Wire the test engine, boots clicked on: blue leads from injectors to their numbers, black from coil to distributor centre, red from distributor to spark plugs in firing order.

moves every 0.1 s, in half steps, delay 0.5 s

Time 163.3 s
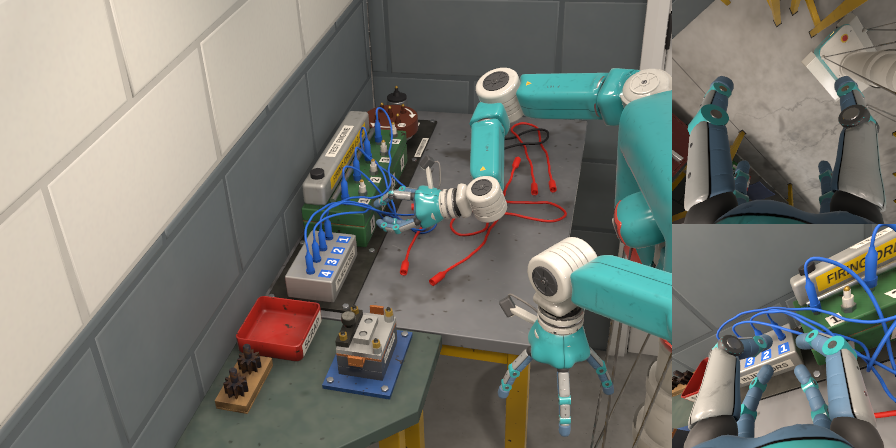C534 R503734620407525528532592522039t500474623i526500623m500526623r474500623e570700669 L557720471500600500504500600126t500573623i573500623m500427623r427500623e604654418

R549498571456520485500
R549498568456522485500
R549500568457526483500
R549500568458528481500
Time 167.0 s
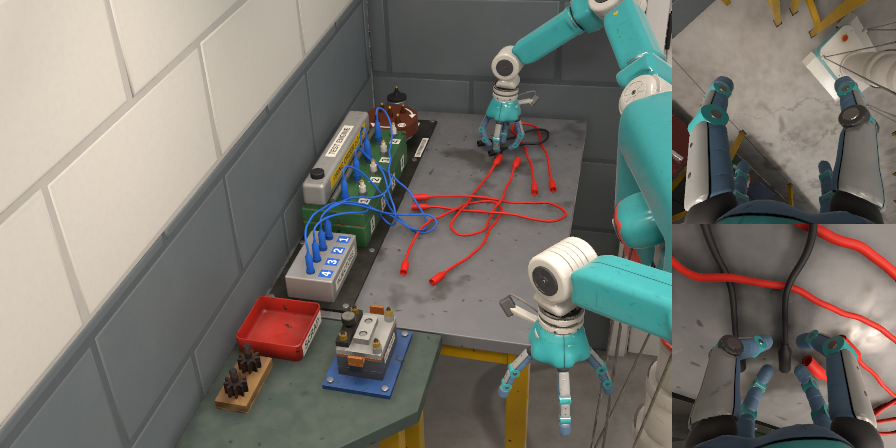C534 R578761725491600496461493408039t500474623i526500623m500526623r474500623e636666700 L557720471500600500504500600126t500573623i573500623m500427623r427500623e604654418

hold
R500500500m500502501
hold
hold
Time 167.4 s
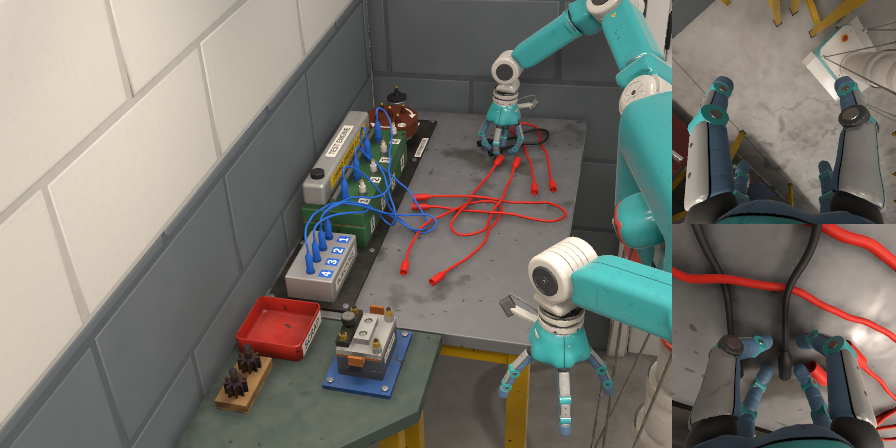C534 R578763725491600496461493408037t500474623i526500623m500525623r474500623e635667700 L557720471500600500504500600126t500573623i573500623m500427623r427500623e604654418

hold
R499502498t500503500i497500500m500496500r503500500
R498504497t500505500i495500500m500494499r505500500
R498504497500498500500
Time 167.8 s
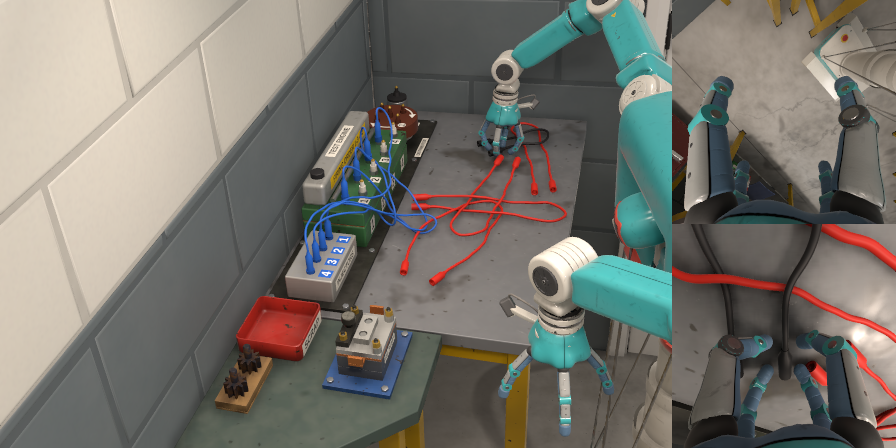C534 R578763725491600496461493408038t500474623i526500623m500525623r474500623e635667700 L557720471500600500504500600126t500573623i573500623m500427623r427500623e604654418

Rt500504500i495500500m500494499r505500500
R499504498500500500500t500504500i496500500m500495500r505500500
Rt500504500i496500500r505500500
Rt500504500i496500500m500496500r505500500
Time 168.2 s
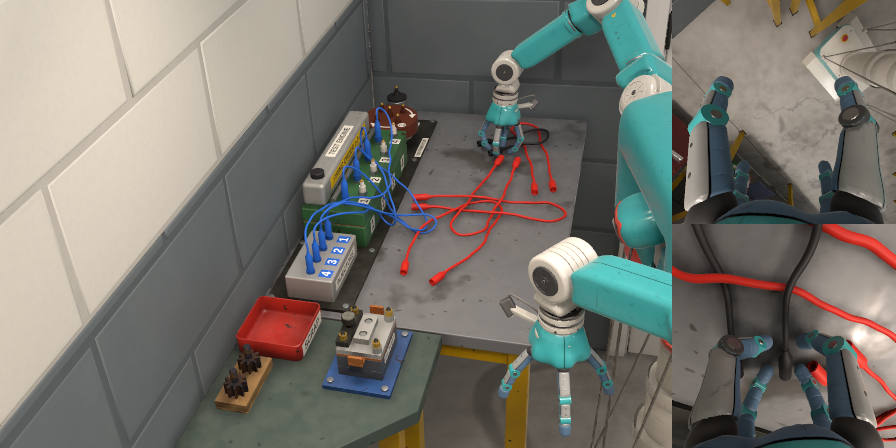C534 R578763725491600497461493408038t500475623i526500623m500526624r474500623e635667700 L557720471500600500504500600126t500573623i573500623m500427623r427500623e604654418

Rt500504501i496500501m500501500r500500499
Rt500504501i496500501
Rt500504500i496500500r499500499
Rt500503500i495500500
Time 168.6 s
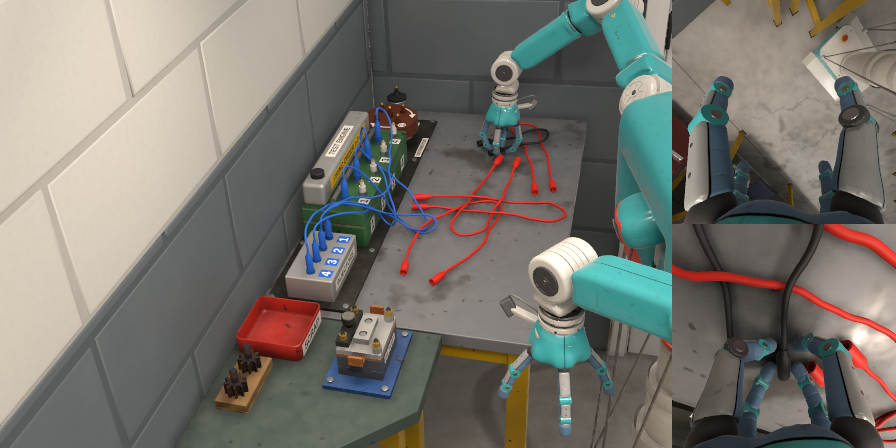C534 R578763725492600497461494408025t500480623i520500623m500519623r480500623e635667700 L557720471500600500504499600126t500573623i573500623m500427623r427500623e604654418

Rt500504498i494500497m500493497r505500498
Rt500512494i483500491m500481491r518500492
Rt500519487i473500481m500471482r528500483
Rt500521486i471500479m500470480r529500481
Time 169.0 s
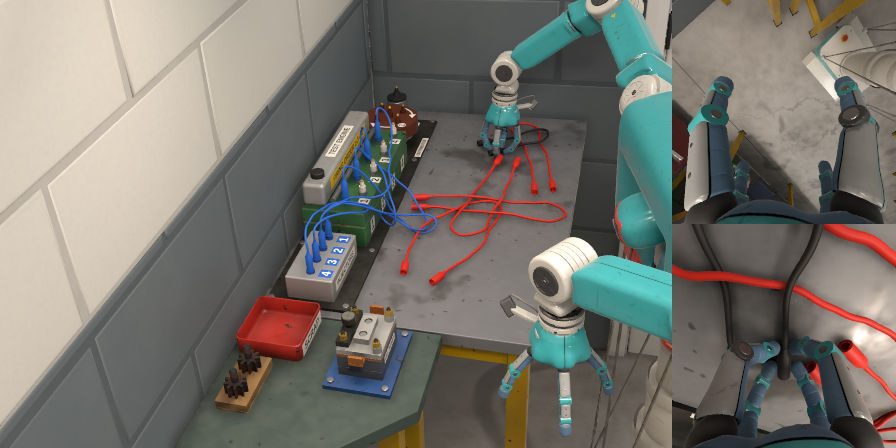C534 R578763725492600497461494408021t500485623i516500623m500520624r480500623e635667700 L557720471500600501504499600126t500573623i573500623m500427623r427500623e604654418

hold
Rr527500482
hold
hold
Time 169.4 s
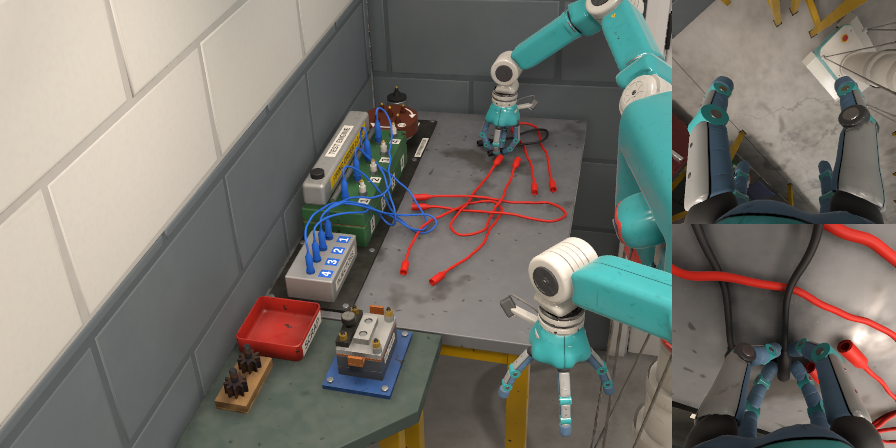C534 R578763725492600497461494408016t500488623i513500623m500518622r482500622e635667700 L557720471500600500504500600126t500573623i573500623m500427623r427500623e604654418

hold
hold
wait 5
R500486500
R500466500
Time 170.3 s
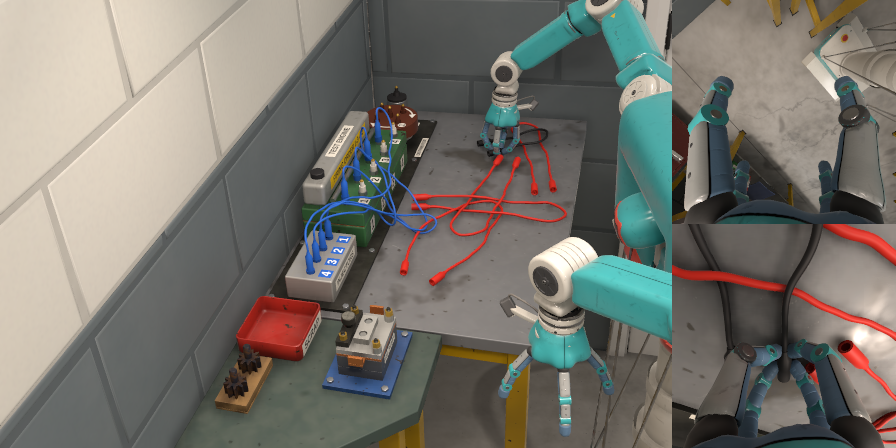C534 R578763725492600497461494408014t500489622i512500622m500516622r484500621e635667700 L557720471500600500504500600126t500573623i573500623m500427623r427500623e604654418

R500436500t500517489i475500483m500474484r524500485
R500412500t500513492i480500487m500479488r519500489
R500396500502494503500
R498390501506488505500e544466482
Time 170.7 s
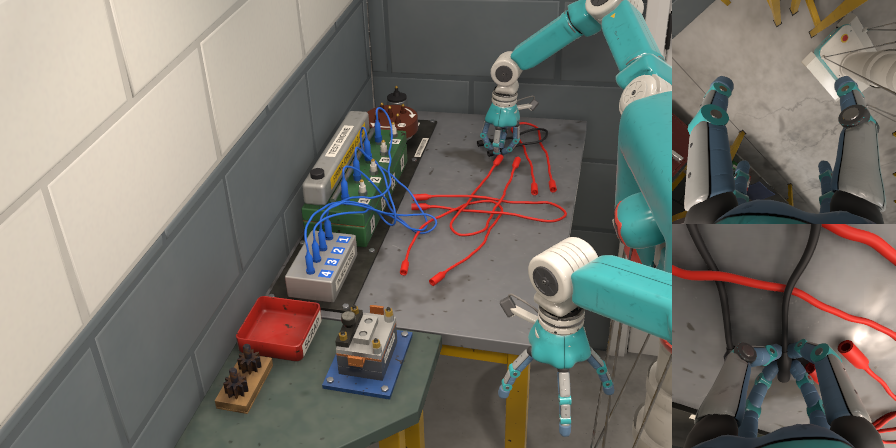C534 R578763725492600497461494408014t500489622i512500622m500516622r484500621e635667700 L557720471500600500504500600126t500573623i573500623m500427623r427500623e604654418

R495392504514478512500t500514492
R489402508522468516500
R482412513528460517500
R472422519531458517500
